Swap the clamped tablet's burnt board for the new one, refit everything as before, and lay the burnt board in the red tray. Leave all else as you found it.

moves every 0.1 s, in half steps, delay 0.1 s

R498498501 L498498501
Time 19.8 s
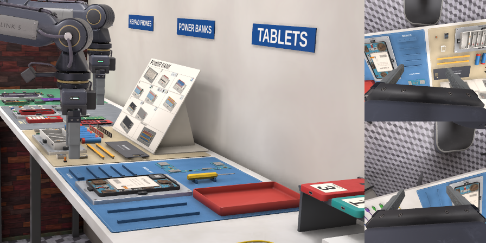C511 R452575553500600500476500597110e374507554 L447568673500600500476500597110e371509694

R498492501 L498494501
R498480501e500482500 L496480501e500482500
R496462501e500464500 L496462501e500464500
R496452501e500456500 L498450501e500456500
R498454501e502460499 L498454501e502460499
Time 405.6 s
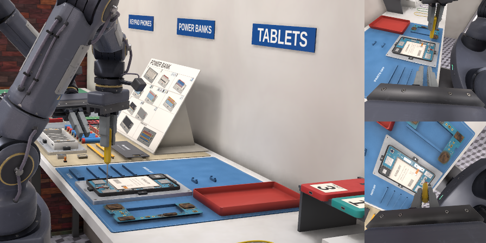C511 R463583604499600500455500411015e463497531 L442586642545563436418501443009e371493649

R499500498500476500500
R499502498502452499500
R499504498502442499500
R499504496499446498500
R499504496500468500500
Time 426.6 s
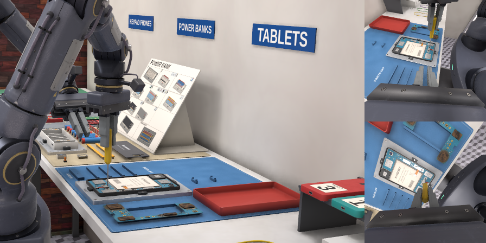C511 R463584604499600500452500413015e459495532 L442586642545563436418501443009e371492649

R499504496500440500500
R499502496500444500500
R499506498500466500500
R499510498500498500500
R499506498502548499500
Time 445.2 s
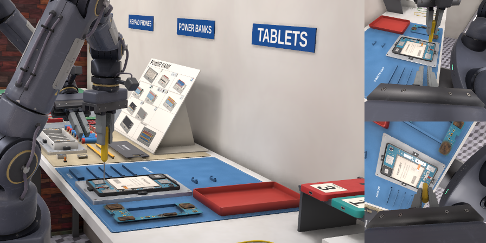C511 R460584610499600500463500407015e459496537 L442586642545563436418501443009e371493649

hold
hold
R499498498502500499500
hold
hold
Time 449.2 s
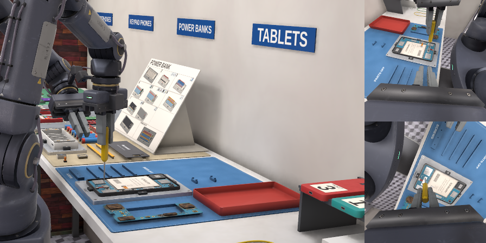C511 R461584610501600500537500593015e441490543 L442586642545563436418501443009e371493649

R499498498500382500500
R499500498500382500500
R497500499500384500500
R497498499500382500500
R497498499500384500500
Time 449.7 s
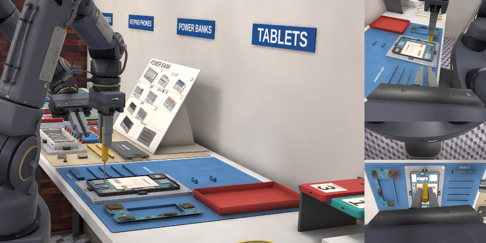C511 R460584610501600500432500573015e448492540 L442586642545563436418501443009e371493649

R499498498500384500500e518504496
R499500498500382500500
R497500499500382500500
R497500497500382500500
R497498497500382500500
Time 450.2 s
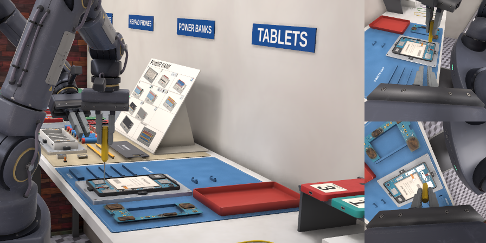C511 R460584610500600500404500472015e454493539 L442586642545563436418501443009e372492649

R499498496500382500500
R499498498500382500500
R499500498500392500500
R499500498500432500500
R497498497500476500500
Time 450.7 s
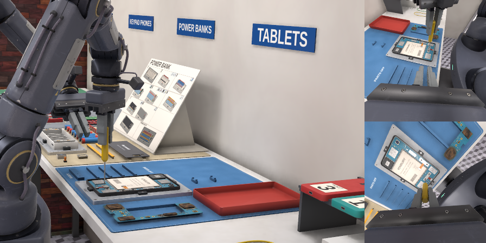C511 R460584610499600500476500403015e460496538 L442586642545563436418501443009e371492649

hold
hold
R499500498500474500500
R499502498500448500500
R499502498500440500500
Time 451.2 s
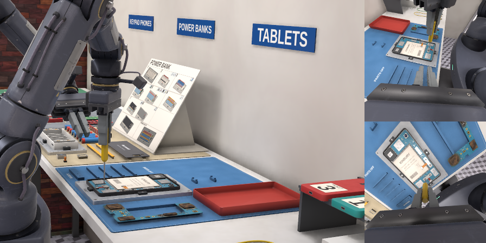C511 R460584610500600500494500400015e461497537 L442586642545563436418501443009e371492649

R499502498500446500500
R499504498502468499500
R497508497503496501500
R497504499500548500500
R497504499500594500500
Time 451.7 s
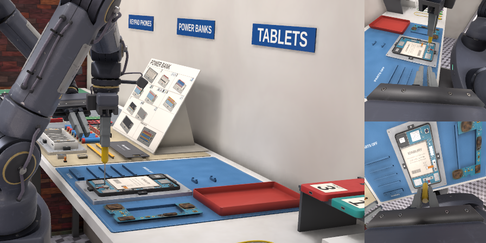C511 R460585610500600500520500402015e462497537 L442586642545563436418501443009e371492649

R497504499501614502500
R497504499501620502500
R497504499500618500500
R497504499500620500500
R499504498503618501500
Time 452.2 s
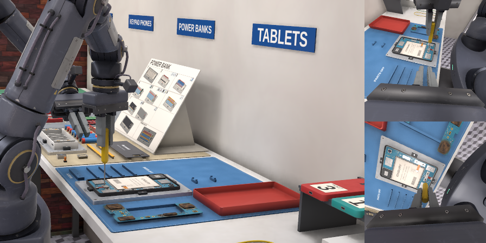C511 R460585610500600500424500435015e455494539 L442586642545563436418501443009e372492649

R499504498503618501500
R500504500500616500500
R500504500500618500500
R499504498502620499500
R499504498502618499500
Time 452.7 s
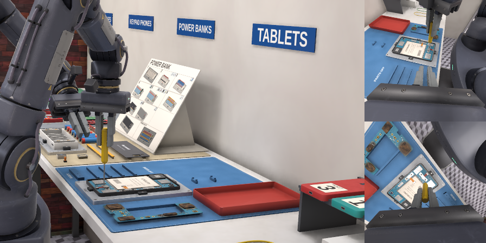C511 R460585610500600500407500538015e449492541 L442586642545563436418501443009e372492649

R499504498502620499500
R499504498500620500500
R499504498500620500500
R499504498499618498500
R499504498501618497500e466496512
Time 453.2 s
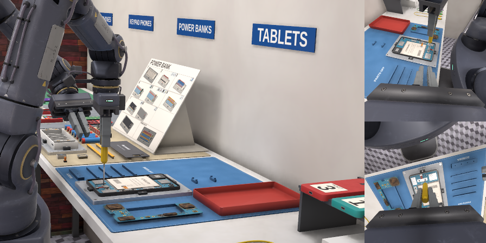C511 R460585610500600500493500600015e442490543 L442586642545563436418501443009e372492649

R500504496502620499500
R500504496500618500500
R499504496500620500500 L499498498
R499504496499618498500
R499504496499604498500
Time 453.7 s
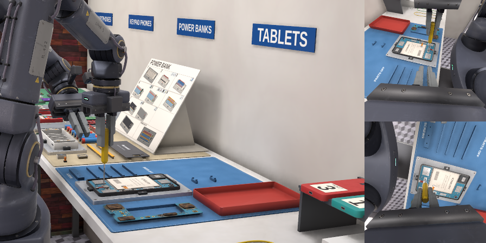C511 R460585610500600500586500552015e434490546 L442586642545563436418501443009e371493649

R499498498500528500500
R499492498500446500500
R501490497500402500500
R499494498500388500500
R499498498500382500500
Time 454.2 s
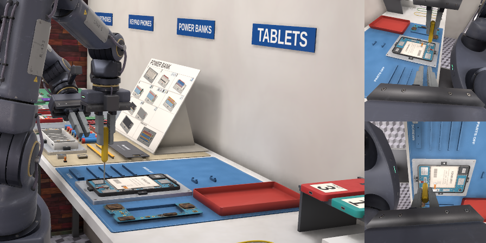C511 R461584610500600500573500568015e437490544 L442586642545563436418501443009e371493649

R499498498500382500500
R499498498500384500500
R499500498500382500500
R499500498500382500500
R497498499500384500500
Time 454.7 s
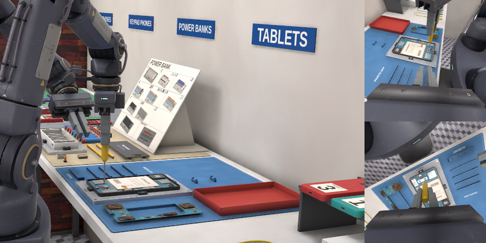C511 R461584610501600500461500592015e444491541 L442586642545563436418501443009e371493649

R497498499500382500500
R499498498500384500500
R499498498500380500500
R497498499500384500500
R497500497500382500500
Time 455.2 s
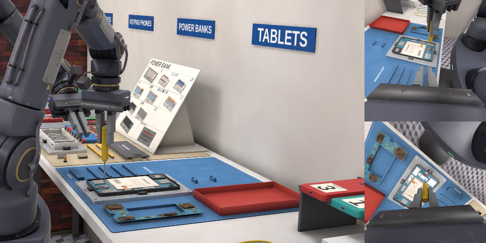C511 R461584610500600500401500516015e451493539 L442586642545563436418501443009e371493649

R497500497500382500500
R497500497500382500500
R499498498500382500500
R499498498500382500500
R497500499500392500500e516506496
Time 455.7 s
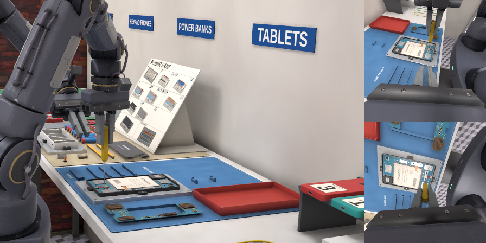C511 R460584610500600500442500418015e458495538 L442586642545563436418501443009e371493649

R499500496500430500500
hold
hold
R497498499500500500500
R497498499500492500500
